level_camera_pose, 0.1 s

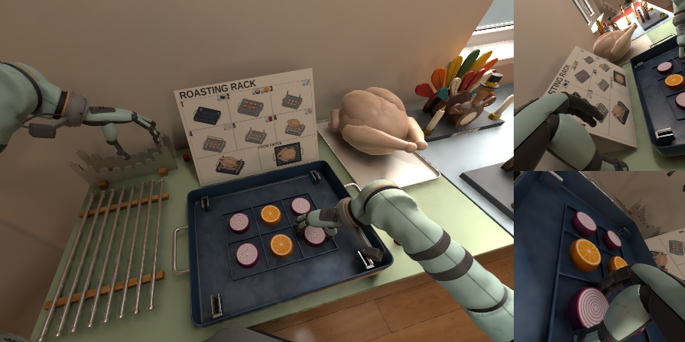R 121 506 222, 0 100 0, -93 0 36, 52, tips 13 7 105, 18 72 105, 3 72 106. L -282 294 348, 16 98 -7, -74 7 -67, 60, tips 13 -3 105, 18 -75 105, 3 -76 105. Base. Head 16 37. Camera 532, -4 75 66, 100 6 0
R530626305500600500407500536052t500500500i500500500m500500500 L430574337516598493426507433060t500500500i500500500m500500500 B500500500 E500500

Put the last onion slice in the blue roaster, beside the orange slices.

R530624305500600500407500537055t500499500i500501500m500503500 L423579341514599495437505423038t500487500i500513500m500512500
